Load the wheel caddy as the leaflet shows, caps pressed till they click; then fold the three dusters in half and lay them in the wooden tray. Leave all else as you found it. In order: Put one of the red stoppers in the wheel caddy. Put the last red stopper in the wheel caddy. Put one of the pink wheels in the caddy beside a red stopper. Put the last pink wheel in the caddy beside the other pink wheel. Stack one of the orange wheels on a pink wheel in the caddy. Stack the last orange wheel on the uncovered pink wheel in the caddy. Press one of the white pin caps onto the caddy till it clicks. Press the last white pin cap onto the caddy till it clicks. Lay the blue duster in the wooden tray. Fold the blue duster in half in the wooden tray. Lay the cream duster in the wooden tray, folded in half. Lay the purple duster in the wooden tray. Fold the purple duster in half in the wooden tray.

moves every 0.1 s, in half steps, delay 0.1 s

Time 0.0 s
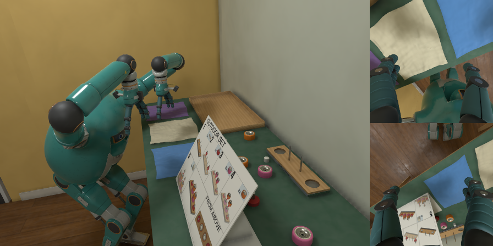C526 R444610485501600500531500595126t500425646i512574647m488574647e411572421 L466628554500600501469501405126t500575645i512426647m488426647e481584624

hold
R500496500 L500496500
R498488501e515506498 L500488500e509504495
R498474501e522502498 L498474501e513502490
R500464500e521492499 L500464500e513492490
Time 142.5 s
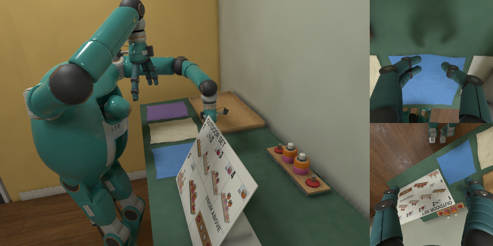C526 R463565455501600500524499597126t500425646i512574647m488574647e434541395 L519648511500600500520500402040t500529645i512472646m488472647e489579578

L503500486 B497506500
L505500487 B497505500
L504500489 B497505500
L502500490 B497505500
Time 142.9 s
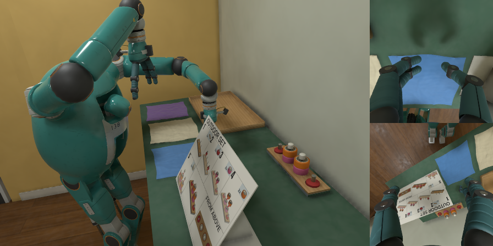C526 R463565458501600500524499597126t500425646i512574647m488574647e433541398 L519648511500600500520500402040t500529645i512472646m488472647e489579578

L502500492 B497504500
L504500493 B498503500
L504500493 B498502500
L503500495 B499502500
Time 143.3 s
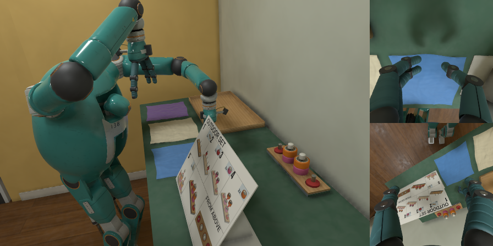C526 R462565460501600500524499597126t500425646i512574647m488574647e432541400 L519648511500600500520500402040t500529645i512472646m488472647e488579578

L501500496 B499502500
hold
hold
hold
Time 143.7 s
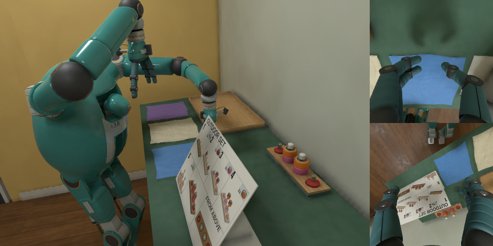C526 R462565461501600500524499597126t500425646i512574647m488574647e432541401 L519648511500600500520500402040t500529645i512472646m488472647e488579578

L500498498
R502506500e508512500 L500496500
R504518499500500502500e517524497 L500494500e511504506
R504530499501500504500e524532495 Le518514512
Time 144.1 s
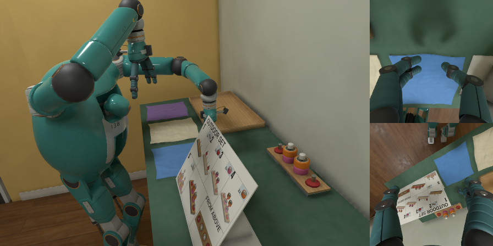C526 R462566461501600500524499597126t500425646i512574647m488574647e432542401 L519647511500600500520500402040t500529645i512472646m488472647e488579578

R504532499e524536491 Le524520513
R502532500e524536491 L502494500e526522513
R498532500e522536492 Le524524513
R496530501e520534494 L500496500e522526511
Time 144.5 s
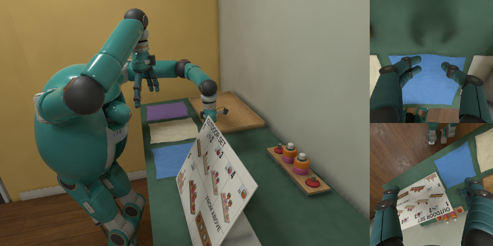C526 R463573460499600501524499597126t500425646i512574647m488574647e438550399 L519648511500600500520500402040t500529645i512472646m488472647e493584580

R496526501498500498500e515530495 Le519526506
R496524501e513526497 L500500500e515524505
R496514501e507516497 L502500500e509516504
R498508502500500498500e502510498 L500502500e506512501
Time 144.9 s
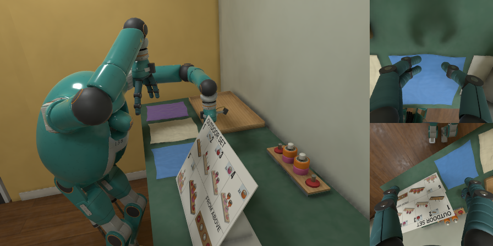C526 R462579461500600500524500597126t500425646i512574647m488574647e441557398 L519647511500600500520500402040t500529645i512472646m488472647e497589582

R498500500
hold
R500500500
hold
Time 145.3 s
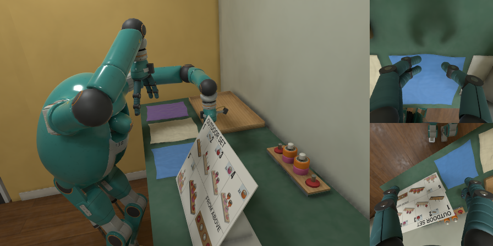C526 R462579461501600501524499597126t500425646i512574647m488574647e441557398 L519647511501600500520500402040t500529645i512472646m488472647e498591582

hold
R501506506500498500500t500501500i500499500m500499500
R500510512500496500500t500507503i500495502m500495502e499492504 L498504502
R498518522500494500500t500504501i500498501m500498501e497484505 L496506501
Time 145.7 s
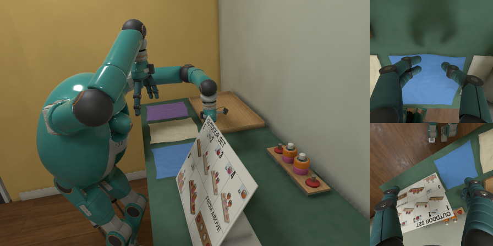C526 R462580462501600501523499597126t500426646i512573647m488573647e442558398 L519647511500600500520500402040t500529645i512472646m488472647e498591582

R496522528500492500500t500511503i500492502m500492502e496480507 L494506501
R498528530500490500500t500499498i500499499m500499499e500482510 L494504501
R498534530500490502500t500504498i500494499m500494499e504488511 L494508501
R498534530500490500500t500501500i500501500m500501500e504488511 L496504501
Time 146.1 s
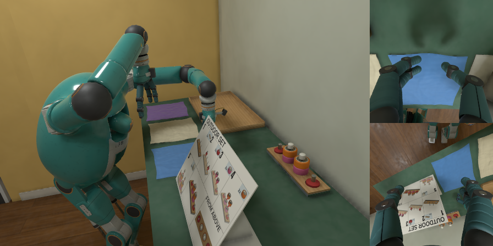C526 R461585467501600500517500599118t500432647i512567648m488567648e441554400 L518649511500600500520500402040t500529645i512472646m488472647e497591582

R496536530500490500500t500511502i500492502m500492502e504488511 L496508501
R496536528500490500500t500502499i500498499m500498499e510496512 L496506501
R498540528500490500500t500505498i500492498m500492498e518506514 L494508501
R498544528502490500500t500505498i500494498m500494498 L494506501
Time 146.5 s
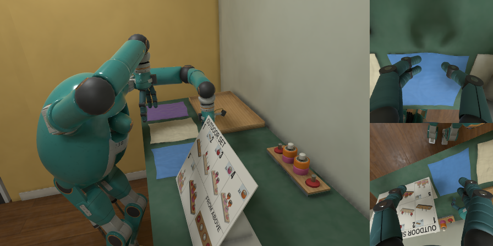C526 R460593474501600500509500600106t500439647i512562648m488562648e443552403 L516650511500600500520500402040t500529645i512472646m488472647e497592583

R498544528502490500500t500501500i500501500m500501500 L494504499
R496546528500492502500t500512501i500492501m500492501 L494508501
R496546528500492500500t500502500i500493500m500493500 L496506501
R499548526500490500500t500508499i500491499m500491499 L496506501
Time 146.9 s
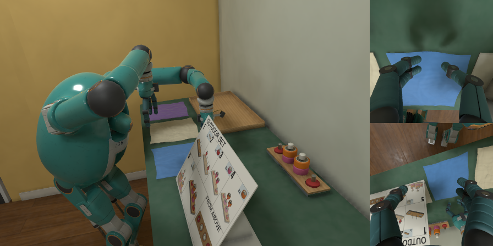C526 R460602479500600500503500600100t500442646i512560647m488560647e448555407 L515651511500600500520500402040t500529645i512472646m488472647e497592583

R499550526500490500500t500505499i500491499m500491499 L496506501
R499550526500490500500t500507499i500497499m500497499 L496504499
R497552526500490500500t500506500i500495500m500495500 L494504501
R497556526500492500500t500506500i500495500m500495500 L494506501
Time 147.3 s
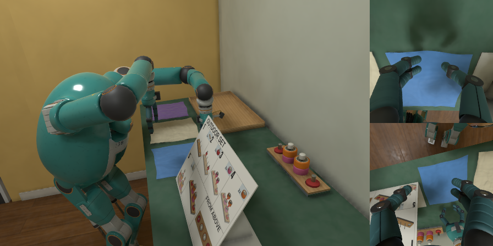C526 R460614485500600499495501600079t500452646i512548647m488548647e454561411 L514652511500600500520500402040t500529645i512472646m488472647e497593583

R497558526502492500500t500507500i500495500m500495500 L496506501
R499562526502492500500t500507500i500495500m500495500e520528521 L496506501
R499564524500494500500t500507500i500495500m500495500e521530525 L494506501
R497568524500494500500t500504500i500495500m500495500e521538525 L494506501500500502500
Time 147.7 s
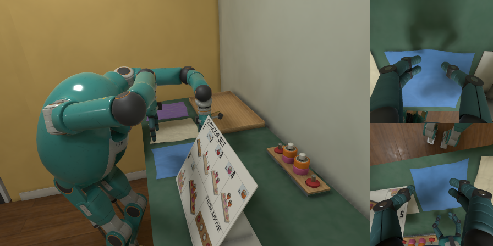C526 R459627491500600500489500599067t500459646i512543647m488543647e459567416 L513653511500600500520500402040t500529645i512472646m488472647e497593584

R497572524500492500500t500504500i500491500m500491500 L496504501
R497576524502492500500t500505500i500495500m500495500 L496506499
R497578524502494500500t500505500i500495500m500495500 L494508501
R500570520500494498500t500505500i500495500m500495500
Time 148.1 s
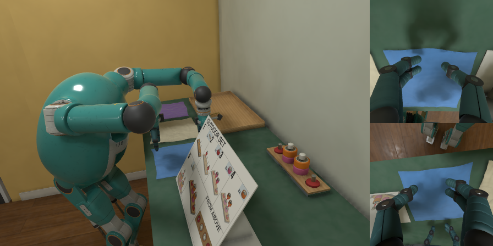C526 R459641495499600499485501599055t500463646i512536647m488536647e463577421 L512654512500600500520500402040t500529645i512472646m488472647e497594584

R501560516500494498500t500505500i500495500m500495500 L496502501
R500544512t500504500i500495500m500495500 L496502499
R498530508500498500500i500498500m500498500 L498504500
R499516504500498500500t500511497i500492498m500492498
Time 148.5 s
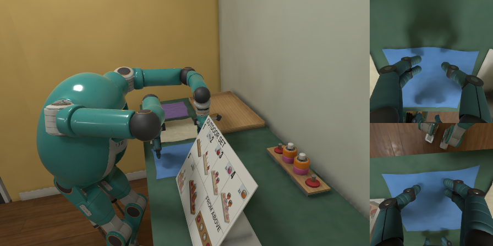C526 R459654499500600500481500598044t500470646i512531647m488531647e465585426 L511655512500600500520500402040t500529645i512472646m488472647e497595584

Rt500501500i500497500m500497500
Rt500507498i500495499m500495499
Rt500496501i500501501m500501501
hold
R500502498 L500502500
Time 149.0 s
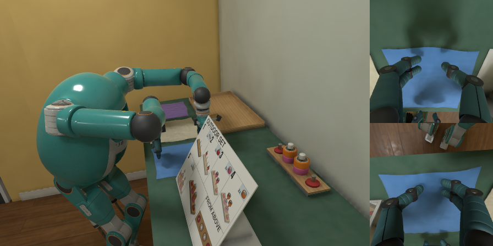C526 R459656500500600500480500598033t500476644i512526646m488526646e466587426 L511655512500600500520500402040t500529645i512472646m488472647e497595584

R500506498 L500508500
R501510496t500499500 L500514500
R501512494 L498516500
R501514494 L498518500
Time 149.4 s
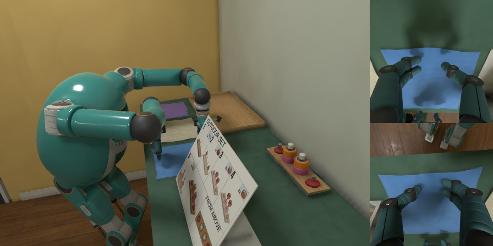C526 R459657499500600500480500598039t500472645i512528647m488528647e466587426 L511657512500600500520500402040t500529645i512472646m488472647e497596584

R500516498 L500520500
R500516500 L502520500
R500514500 L500518500
R500512500 L500514500
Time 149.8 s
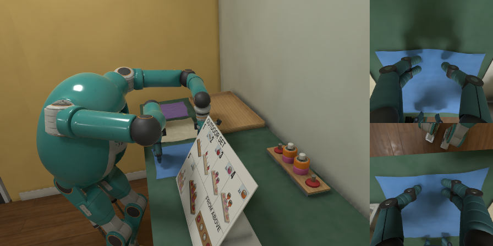C526 R459660498500600499480500598039t500471645i512528647m488528647e465590425 L511661512500600500520500402040t500529645i512472646m488472647e497598584

R500512500 L500512500
R500510500 L500510500
L500508500
R500502500
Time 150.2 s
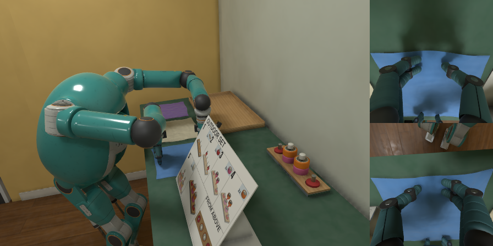C526 R459662498500600500480500598039t500471645i512528647m488528647e465591426 L511663512500600500520500402040t500529645i512472646m488472647e496599584

hold
hold
hold
R500502500 L500504500
R500506500 L500506500
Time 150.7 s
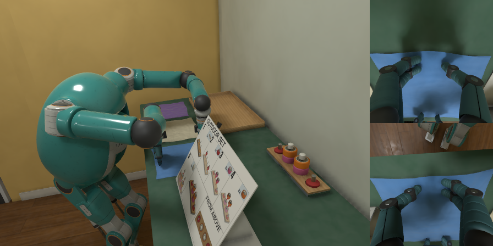C526 R459663498500600500480500598039t500471645i512528647m488528647e465591426 L511664512500600500520500402040t500529645i512472646m488472647e496599584

hold
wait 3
R500502500 L500504500
Rt500507499i500494499m500494499 Lt500495499i500503499m500504499
Rt500516496i500487497m500487497 Lt500497500i500503500m500503500
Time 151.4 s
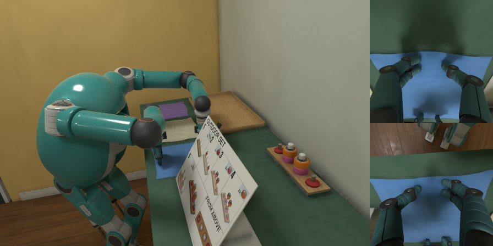C526 R459664498500600500480500598039t500471645i512527647m488527647e465592426 L511665512500600500520500402040t500529645i512472646m488472646e496600584

Rt500525491i500480494m500480494 Lt500494499i500504500m500505499
R500502498t500523491i500481494m500481494 Lt500486496i500512498m500512497
Rt500490503i500507502m500507502 Lt500500501i500500501m500501500
R500500500t500482507 Lt500492498i500509498m500506499
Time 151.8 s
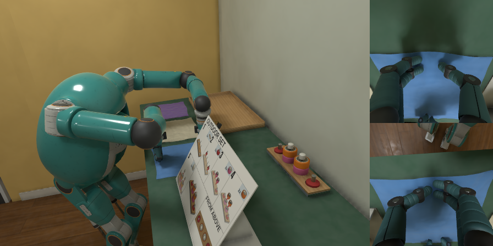C526 R459664498500600500480500598001t500493638i512511642m488511642e465592426 L511665512500600500520500402030t500522644i512474646m488477645e496600584

Lt500507502i500499501m500496502
Rm500507502 Li500499501
Rt500496501i500504501m500504501 L500502498i500498502
Ri500504501m500503501 L500500500500500500500t500503501
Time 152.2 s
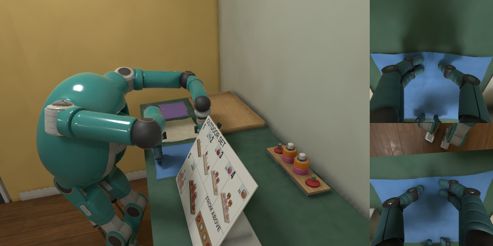C526 R459664498500600500480500598028t500476645i512522646m488522646e465592426 L511665512500600500520500402029t500523645i512477646m488478646e496600584

Rm500503501 Lm500498501
Rt500498500i500504501m500503501
Rt500498501i500503502m500504502 Li500498501
Rt500498501i500503502m500504501
Rt500504501i500497501m500497501 L500504502t500496500i500505500m500505500
R500506500502500500500t500505500i500495500m500495500 L500504502502500500500
R500508500t500500499i500501500m500501500 L500506500t500501500i500499500m500499500
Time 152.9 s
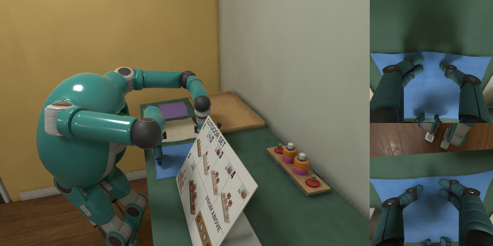C526 R459664498500600500480500598032t500474646i512523647m488523647e465592425 L511665512500600500520500402031t500524645i512477647m488477647e496600584

R500512498504500501500t500499499i500503500 L500506498502500500500i500497500
Li500496500
Ri500503500m500504500 L500506500m500497500
Ri500503500 Li500496500
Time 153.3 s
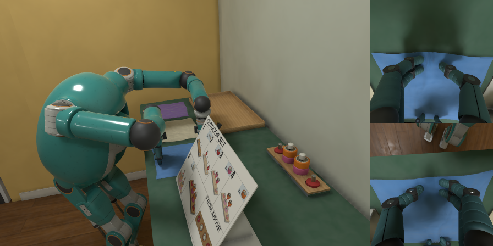C526 R459664498500600502480498598030t500476645i512523646m488522646e465592424 L511665512500600502520502402029t500523645i512478646m488477647e497600583

Lt500503501
Rt500498501
Rt500501500i500499500m500499500 Lt500499500i500501500m500501500
R500508502t500511497i500491498m500491498 Lt500491497i500508498m500508498
R500506502t500521492i500484495m500483495 Lt500482493i500515496m500515495
Rt500525490i500481494m500481494 Lt500476490i500520494m500520493
Rt500518492i500484495m500484495 L502504498t500481492i500517495m500517494
